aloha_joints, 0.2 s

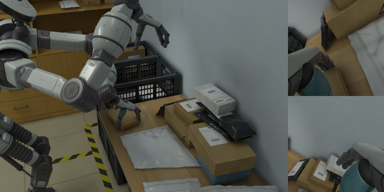R joints 115 60 -44 101 -107 102 -148, 712 -396 1305, 0 0 -100, 100 0 0, 119, tips 21 -12 152, 30 128 154, 6 128 154. L joints 110 -1 -107 95 45 -89 116, 629 -255 782, -1 0 -100, -98 -19 1, 117, tips 21 13 152, 29 -125 154, 6 -124 154. Torso joints 418. Camera 232 -1654 1823, 29 81 -51, 94 -34 -1
[1.913, -0.022, -1.871, 1.660, 0.784, -1.555, 2.018, 0.98, 0.021, 0.013, 0.152, 0.029, -0.125, 0.154, 0.006, -0.124, 0.154, 2.013, 1.055, -0.776, 1.770, -1.865, 1.779, -2.591, 1.00, 0.021, -0.012, 0.152, 0.030, 0.128, 0.154, 0.006, 0.128, 0.154, 0.418]

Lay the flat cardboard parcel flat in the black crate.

[1.968, -0.015, -1.833, 1.690, 0.836, -1.586, 2.001, 0.86, 0.022, -0.014, 0.156, 0.030, -0.106, 0.157, 0.006, -0.116, 0.155, 2.013, 1.055, -0.776, 1.772, -1.864, 1.780, -2.589, 0.86, 0.021, -0.002, 0.153, 0.030, 0.118, 0.155, 0.006, 0.119, 0.154, 0.418]
